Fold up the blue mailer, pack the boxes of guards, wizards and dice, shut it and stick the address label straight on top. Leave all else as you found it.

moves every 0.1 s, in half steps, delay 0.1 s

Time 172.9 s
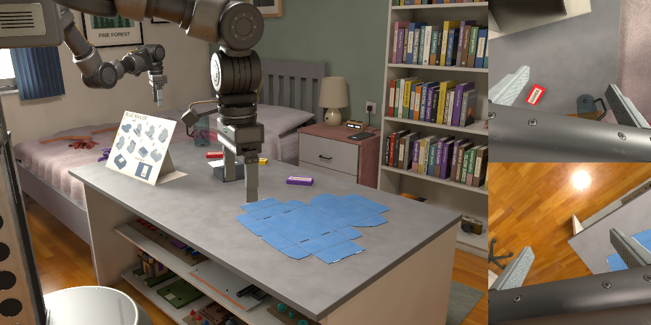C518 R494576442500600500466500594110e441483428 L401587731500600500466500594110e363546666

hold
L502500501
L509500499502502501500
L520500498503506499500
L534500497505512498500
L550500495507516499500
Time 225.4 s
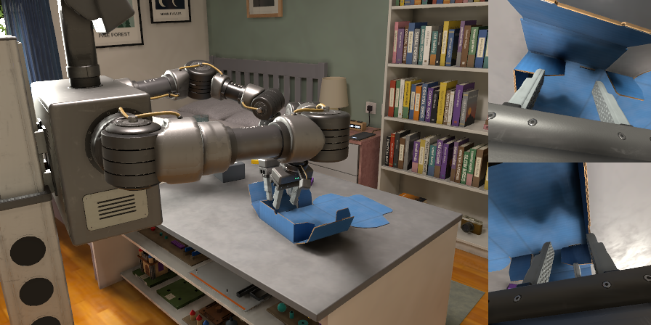C518 R522631545483594529412499452049e538558465 L523634570507599486587501549070e463544598

R507574503498500506500
R510552507498500504500 L498512499
R507534505499500502500
R504526502
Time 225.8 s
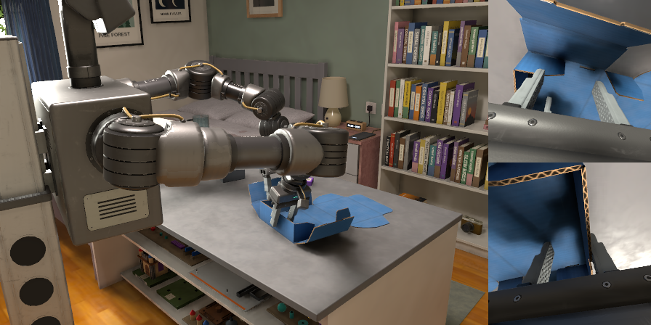C518 R521645545479594528413495451049e536566466 L523634570507599486587501549070e463544598

R502524501
R502528501
R502530501
hold
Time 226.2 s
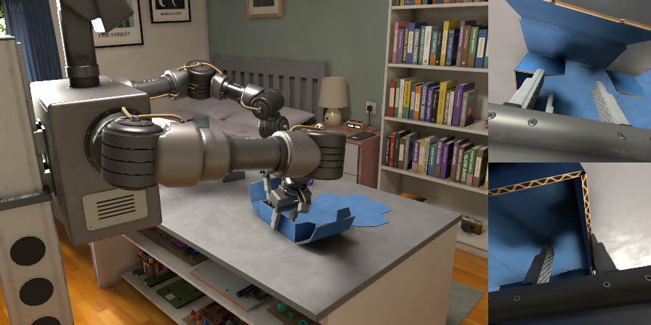C518 R522647545480594529413496451048e536567467 L523634570508599486587500549070e463545598

hold
L506482502514496508500
L517456507526490515500
L550456519524482510500
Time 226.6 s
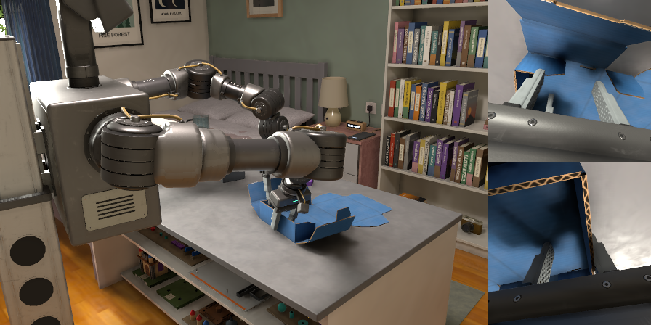C518 R522647545481594529413498452048e536568466 L522633571506599489587500550070e464544596

L577480533514478502500
L593502546507476494500
L592514545506478492500
L569534536505484493500e537548418
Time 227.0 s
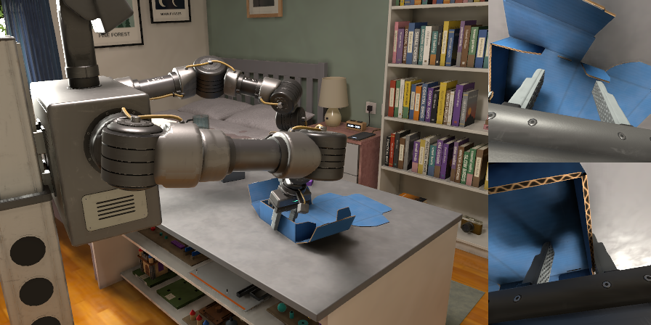C518 R522647545482594529413498452048e536568466 L535627576503600501579496561070e474542579

L541554522502492494500e522556448
L517562516e508554477
L504556510500500500500e503542488
L496536500498500504500
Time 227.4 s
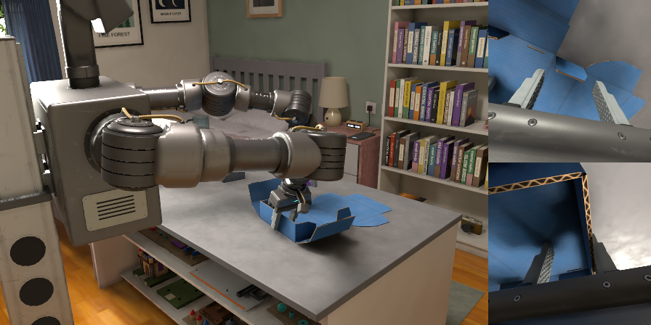C518 R522647545482594529413498452048e536568466 L544635581507600504574492567070e479552567

L490514493497500507500
L484504491495500507500
L483500493495500507500
L482494492491500505500
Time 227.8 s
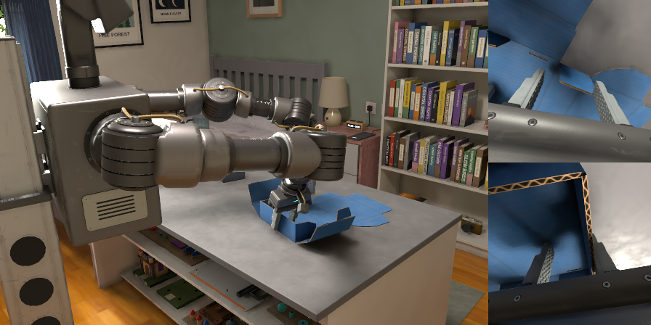C518 R522647545482594529413498452048e536568466 L542639580504600502575495567071e479555566

L475486487486502503500
L469482485483504499500
L467482481482506497500
L463486480484508497500
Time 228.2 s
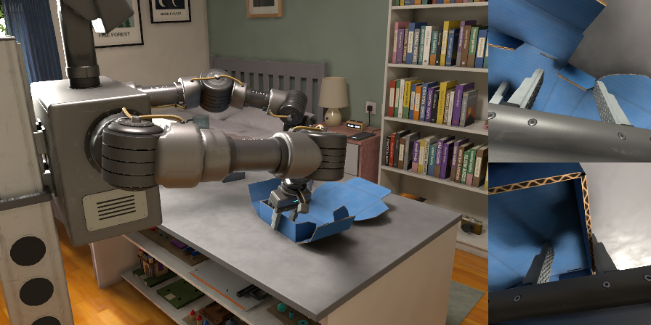C518 R522647545482594530413498451048e536568466 L538635579505600496575499566072e475549577

L463490480486510496500
L460496481488512497500
L460502481490514498500
L460508483494516499500
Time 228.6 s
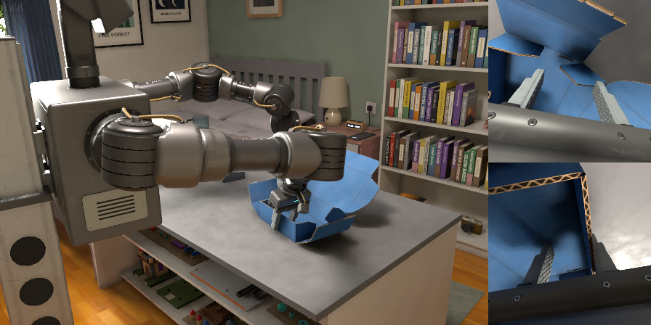C518 R522647545481594530413498451048e536568466 L531631575509599488579500561071e467545592

L461514484498518499500
L463520484502516501500
L467524486503514503500
L480526491
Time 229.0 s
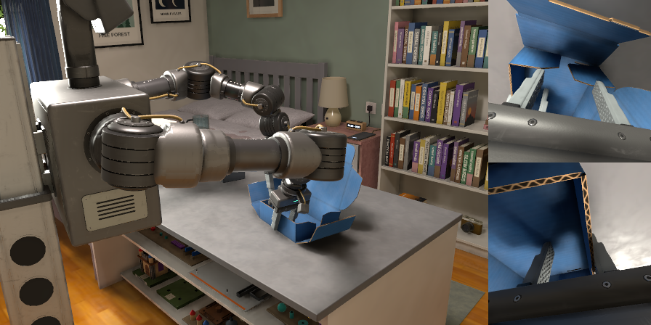C518 R522647545481594530413498451048e536568466 L524632572510599486586499552071e461545599

L492526494
L502526496498502504500
L502530496
L503530497
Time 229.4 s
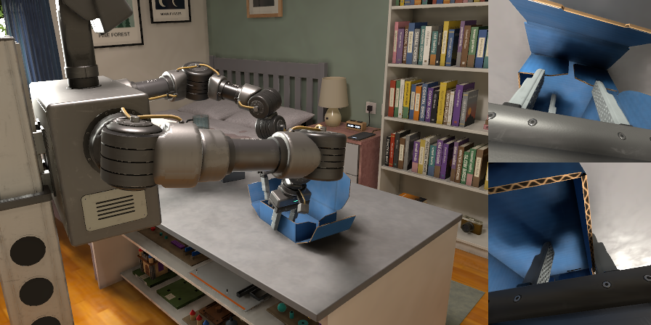C518 R522647545482594530413498451049e536568466 L521634570509599487587499549069e461546600

hold
hold
hold
R505490487495500507517
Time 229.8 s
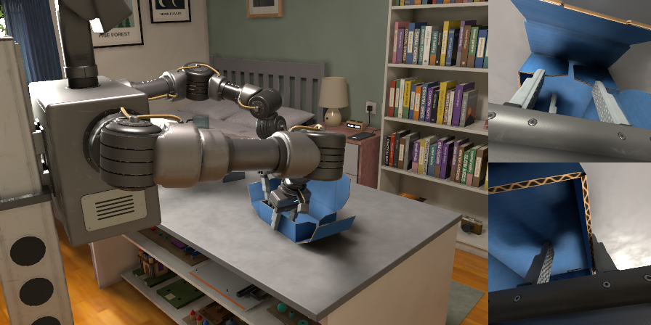C518 R522647545482594530413498451049e536568466 L521634570509599487588498548069e461546599

R513452475 L500530500
R520416469
R520404467497496501500
R526422465497484492500e516430477
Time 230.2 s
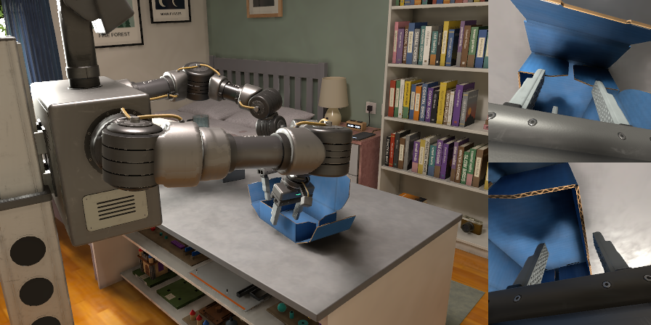C518 R524638541480594528413496452066e539563462 L521634570509599487588499548069e461546600

R535442465494470484500e509422489
R539468464492458477500e497420501
R542484468492452473500
R542494468491450470500
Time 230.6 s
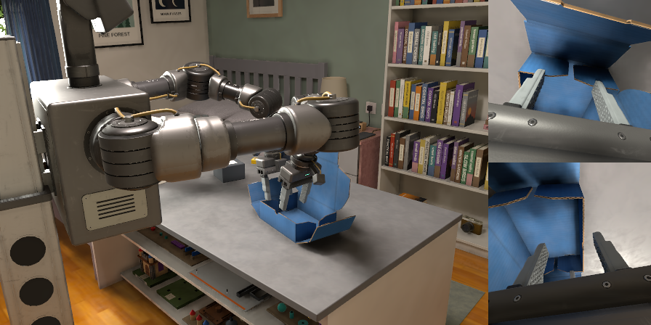C518 R529625534485596522422502437066e541548459 L521634570509599487588499548069e461546599

R543492470491450470500
R543492470491450470500
R543492470493450471500
R543492470493452471500
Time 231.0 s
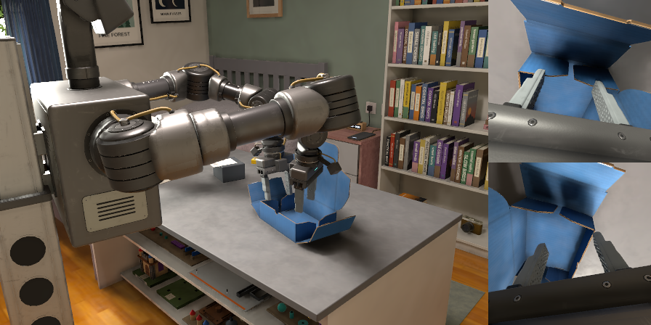C518 R537623527499599514451512414066e539539459 L521634570509599487588499548069e461546600

R544494469492450473500
R545494465492450473500
R548494459491448475500e504470469
R551496448490448478500e509472454
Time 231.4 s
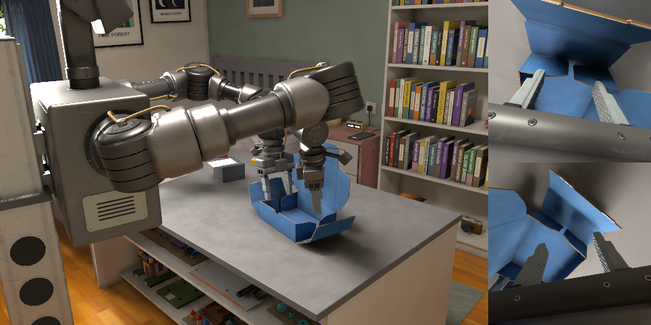C518 R545620520515598512486514402066e540534455 L521634570509599487588499548069e461546600

R558498436490446483500e514484436
R561504424488444486500e518498416
R560510419489444489500
R555534426491454492500
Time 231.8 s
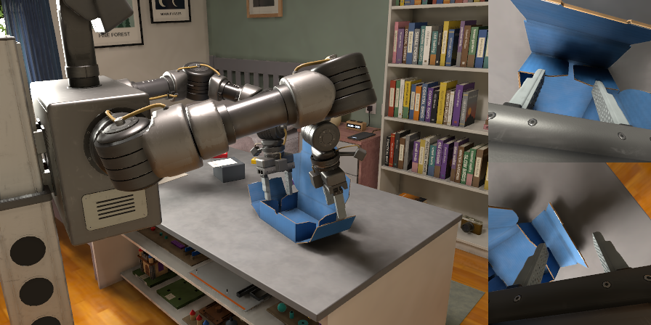C518 R555619508523596513524507403066e542530443 L521634570509599487588499548069e461546599

R546560437492466494500
R531586459494482498500
R516588483
R496558514
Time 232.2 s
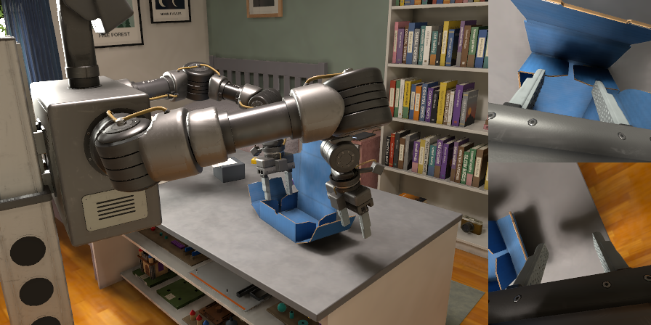C518 R564629495525596513548500412066e545536431 L521634570509599487588499548069e461546599

R484514537500500500500
R479480543
R482468538
R485464535e491468531
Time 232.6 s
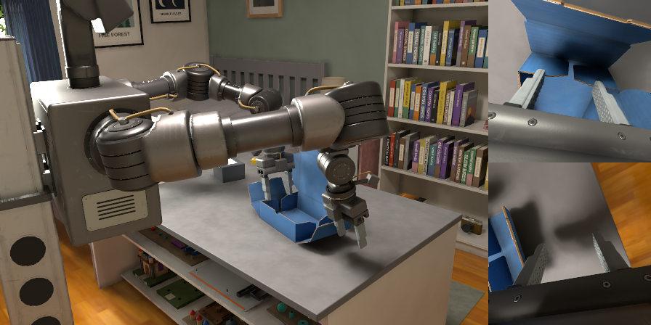C518 R562634499525596514548500412066e545540436 L521634570509599487588499548069e461546599

R484466539
R482470542
R479474545
R480480548
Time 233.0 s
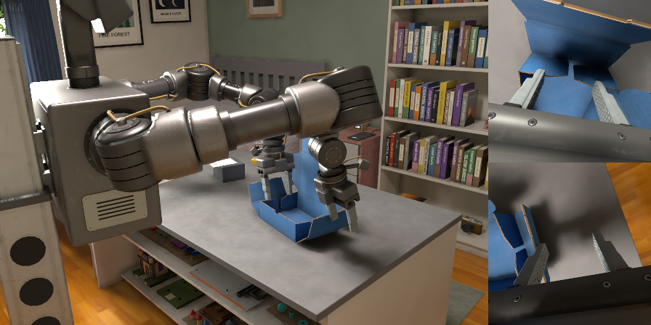C518 R558626506525596513548500412065e543535442 L521634570509599487588499548069e461546599

R480486548
R476492551
R475498553
R476508551
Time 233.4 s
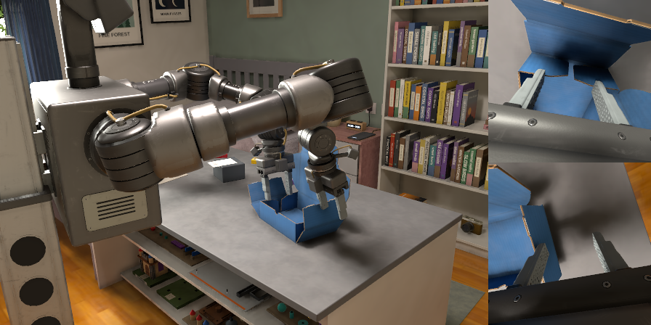C518 R553622515525596513548500412065e541532451 L521634570509599487588499548069e461546599

R477516549
R480524548
R480532546
R485540541
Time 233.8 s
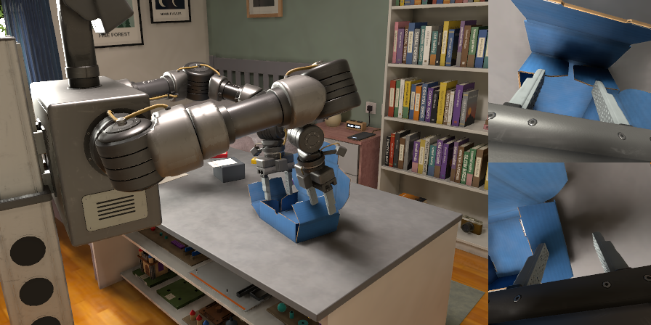C518 R547624525525596513548500412065e538534461 L521634570509599487588499548069e461546599

R489546537501500498500
R501550529502500494500e490526528
R511554524503500493500
R524554515504500491500
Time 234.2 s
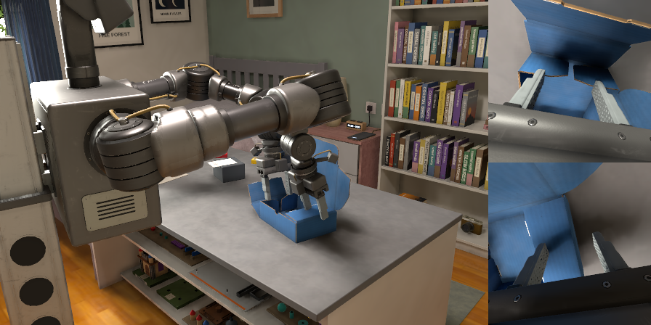C518 R545632532526596514548500412065e536540468 L521634570509599487588499548069e461546599

R533554505507500490500
R541550496507500488500
R541544491507500488500
R530528491
